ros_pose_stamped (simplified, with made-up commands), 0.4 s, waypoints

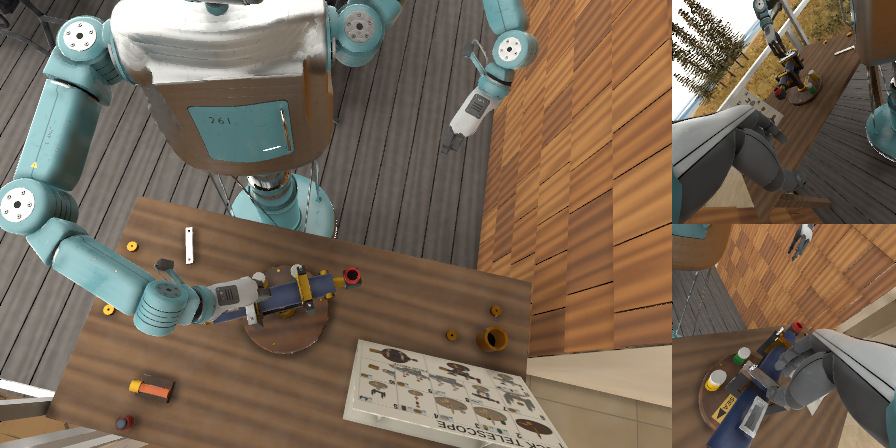R 469 -24 245, -4 2 -100, -17 99 2, 26, tips 15 26 124, 24 68 126, 7 67 125. L 171 460 305, 0 0 -100, -77 64 0, 33, tips 15 -14 124, 15 -80 125, 6 -44 74. Base. Camera 640 125 1122, -34 6 -94, 10 99 2
right_pose: {position: {x: 0.4689, y: -0.0239, z: 0.2455}, orientation: {x: 0.084, y: -0.996, z: -0.010, w: 0.021}}
right_gripper: {position: 0.0262}
right_thumb: {thumb_x: 0.0151, thumb_y: 0.0263, thumb_z: 0.1242}
right_index: {index_x: 0.0236, index_y: 0.0675, index_z: 0.1257}
right_middle: {middle_x: 0.0065, middle_y: 0.0674, middle_z: 0.1248}
left_pose: {position: {x: 0.1714, y: 0.4598, z: 0.3050}, orientation: {x: -0.425, y: 0.905, z: -0.001, w: 0.001}}
left_gripper: {position: 0.0332}
left_thumb: {thumb_x: 0.0152, thumb_y: -0.0137, thumb_z: 0.1240}
left_index: {index_x: 0.0155, index_y: -0.0801, index_z: 0.1254}
left_middle: {middle_x: 0.0064, middle_y: -0.0438, middle_z: 0.0743}
base: {forward: 0.0000, left: 0.0000, turn_left: 0.000}

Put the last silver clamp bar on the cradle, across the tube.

right_pose: {position: {x: 0.4456, y: -0.1230, z: 0.2412}, orientation: {x: 0.065, y: -0.998, z: -0.007, w: 0.014}}
right_gripper: {position: 0.0316}
right_thumb: {thumb_x: 0.0151, thumb_y: 0.0233, thumb_z: 0.1242}
right_index: {index_x: 0.0236, index_y: 0.0705, index_z: 0.1247}
right_middle: {middle_x: 0.0065, middle_y: 0.0703, middle_z: 0.1248}
left_gripper: {position: 0.0326}
left_thumb: {thumb_x: 0.0154, thumb_y: -0.0137, thumb_z: 0.1240}
left_index: {index_x: 0.0156, index_y: -0.0799, index_z: 0.1254}
left_middle: {middle_x: 0.0065, middle_y: -0.0438, middle_z: 0.0744}
